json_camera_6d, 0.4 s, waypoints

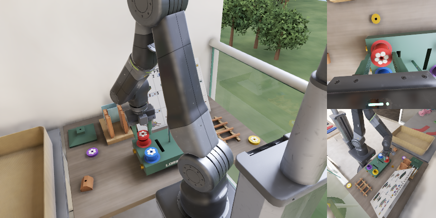R -86 101 928, 6 82 57, 91 -28 31, 50. Base. Camera 738, -6 -82 -57
{"arm": {"position": [-0.086, 0.101, 0.928], "rotation": [-0.408, -0.504, 0.762, 0.911, -0.275, 0.306], "gripper": 0.050}, "base": [0.000, 0.000, 0.000]}

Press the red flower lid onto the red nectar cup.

{"arm": {"position": [-0.085, 0.117, 0.939], "rotation": [-0.408, -0.503, 0.762, 0.911, -0.276, 0.305], "gripper": 0.040}, "base": [0.000, 0.000, 0.000]}
